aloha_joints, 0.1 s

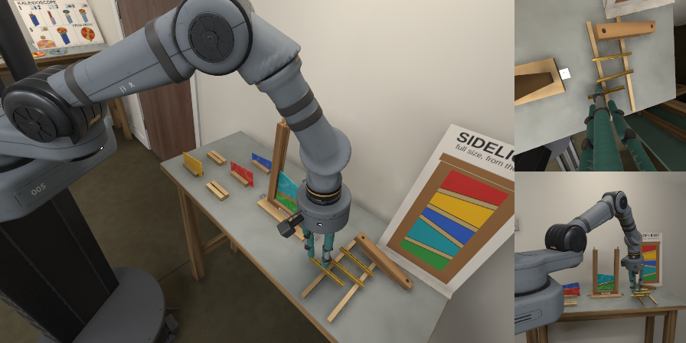R joints -14 -1 56 86 -7 31 -85, 681 172 64, 19 6 -98, 98 4 19, 30. Torso joints 786. Base. Camera 627 -220 591, -23 74 -63, 94 34 7
[-0.251, -0.024, 0.975, 1.503, -0.128, 0.537, -1.488, 0.24, 0.786, 0.000, 0.000, 0.000]

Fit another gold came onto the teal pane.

[-0.247, -0.024, 1.024, 1.499, -0.116, 0.476, -1.478, 0.24, 0.786, 0.000, 0.000, 0.000]
